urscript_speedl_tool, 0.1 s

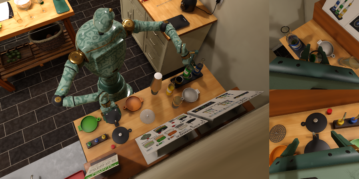R -169 1315 402, 33 77 -54, -85 -1 -53, 110. L 477 1194 789, 62 72 -30, -45 2 -89, 27. Base. Camera 1444, 0 90 44, 100 0 0

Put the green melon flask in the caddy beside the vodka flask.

speedl(in_tool([0.000, 0.000, 0.000, 0.00, 0.00, 0.00]), a=5) # right
rq_move(0) # right
speedl(in_tool([0.009, -0.073, 0.058, -0.01, -0.04, -0.01]), a=5) # left
rq_move(254) # left
set_base([0.000, 0.000, 0.00])
